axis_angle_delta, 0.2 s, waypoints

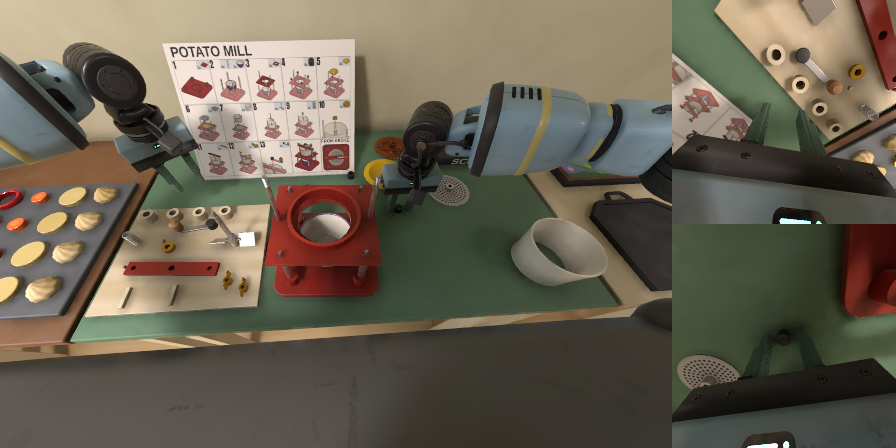R 524 -183 18, 1 -1 -100, 0 100 -1, 35. L 567 297 95, 0 -1 -100, -58 81 -1, 36. Base. Head -4 56. Camera 194 -5 453, 55 -4 -83, -7 -100 0

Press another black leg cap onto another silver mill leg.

right position: 0.0 0.0 0.1; rotation: 0.21 0.98 -0.04 0.5
left position: 0.0 0.0 0.0; rotation: -0.22 -0.27 -0.94 0.3; gripper: 3.7
base: 0.0 0.0 0.0
head: 0.0 -0.1
